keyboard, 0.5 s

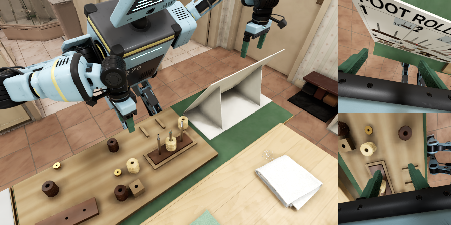R -158 527 482, 0 100 0, -58 0 82, 58. L 350 450 832, 0 100 0, -77 0 -64, 110. Base. Camera 702, -2 71 71, 100 2 0

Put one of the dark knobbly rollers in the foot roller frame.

R> a70 f56 w2
